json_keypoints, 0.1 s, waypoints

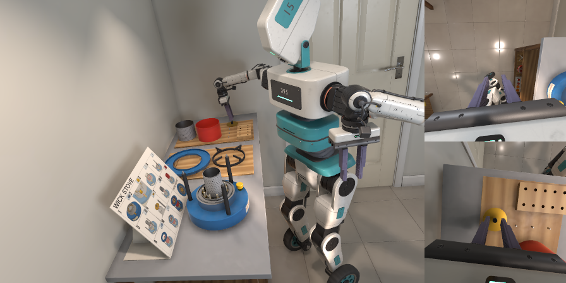R 97 -698 68, -15 9 -98, 55 84 -1, 32. L 221 420 257, 0 0 -100, 92 -39 0, 37. Base. Camera 836 951 829, -29 -84 -45, -90 40 -18
{"right": {"points": [114.6, -708.5, 186.3, 82.5, -719.2, 68.3, 110.9, -675.8, 68.0]}, "left": {"points": [220.2, 420.4, 377.0, 246.7, 409.4, 257.0, 194.3, 431.3, 256.9]}, "base": [0.0, 0.0, 0.000]}

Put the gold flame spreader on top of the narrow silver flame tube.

{"right": {"points": [113.8, -709.1, 169.7, 81.6, -719.8, 51.7, 110.0, -676.5, 51.4]}, "left": {"points": [221.2, 420.7, 376.8, 246.9, 409.1, 256.8, 194.3, 430.6, 256.9]}, "base": [0.0, -0.1, 0.000]}
